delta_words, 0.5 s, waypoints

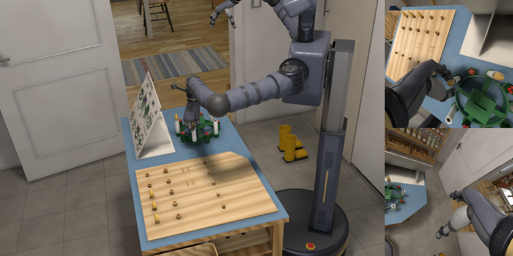R 104 681 2014, 0 100 0, -93 0 36, 96, tips 15 -12 123, 21 106 124, 4 106 125, -13 107 122, -28 104 102. L -78 1038 1662, 17 90 40, 37 -43 82, 27, tips 14 -26 124, 23 -68 126, 6 -67 126, -10 -40 66, -21 -39 59. Base. Camera 1161, -4 54 84, 100 8 0

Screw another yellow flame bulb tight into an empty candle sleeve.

R right 0 L right 0 ccw 10 close 4t501497500i500504500m500504500r500500500l501500499 B500500500
